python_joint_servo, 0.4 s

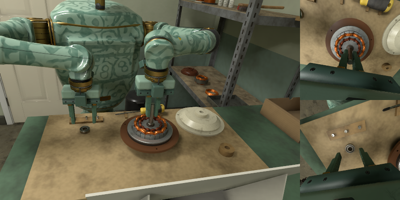R joints 113 38 -103 127 -117 96 -108, 404 -129 63, 0 0 -100, 24 97 0, 56. L joints 110 22 -90 94 133 -113 97, 518 67 125, 0 1 -100, 21 98 1, 15. Torso joints 226. Base. Camera 997 -196 471, -77 41 -48, 42 90 9
right.servo_j([1.970, 0.662, -1.797, 2.211, -2.044, 1.673, -1.877])
right.gripper.move(0.056)
left.servo_j([1.925, 0.380, -1.575, 1.635, 2.329, -1.966, 1.692])
left.gripper.move(0.015)
torso.move(0.226)
base.move(0.000, 0.000, 0.000)

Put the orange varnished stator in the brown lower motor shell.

right.servo_j([1.969, 0.662, -1.798, 2.214, -2.045, 1.672, -1.874])
left.servo_j([1.911, 0.381, -1.578, 1.640, 2.310, -1.956, 1.690])
left.gripper.move(0.000)
